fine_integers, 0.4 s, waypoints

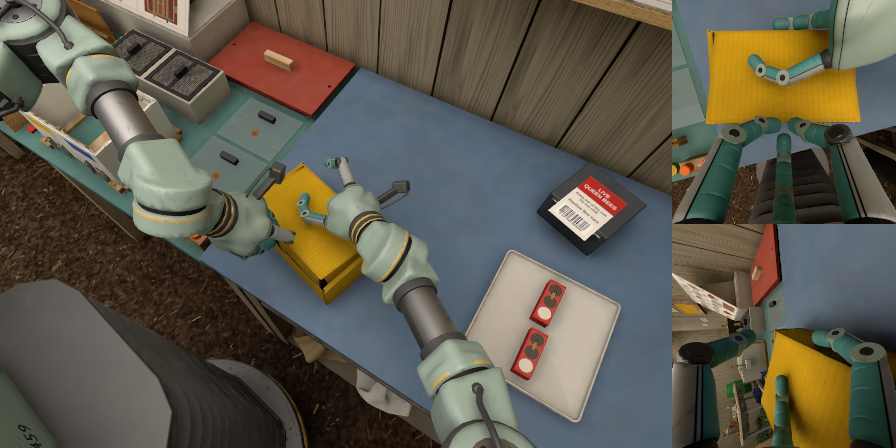R 592 9 896, 33 83 -45, -50 -25 -83, 72, tips 0 -44 147, 38 22 146, -39 19 146. L 455 1 924, 38 -6 -92, 33 -92 20, 11, tips 0 14 146, 11 -6 146, -12 -7 146. Base. Camera 313 -292 1524, 32 34 -88, 65 -76 -5
59154,861,89630,-18911,7477,58,7199,0,-4425,14660,3836,2229,14643,-3895,1908,14634,45472,115,92447,29035,5625,5649,1053,0,1362,14622,1110,-608,14591,-1168,-681,14603,0,0,0

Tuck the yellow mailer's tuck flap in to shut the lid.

59063,836,89342,-18981,7445,49,7581,0,-4447,14624,3867,2194,14667,-3895,3208,14634,49477,3034,92927,29457,5712,4508,693,0,1323,14616,1177,-687,14686,-1130,-701,14643,-26,22,-5
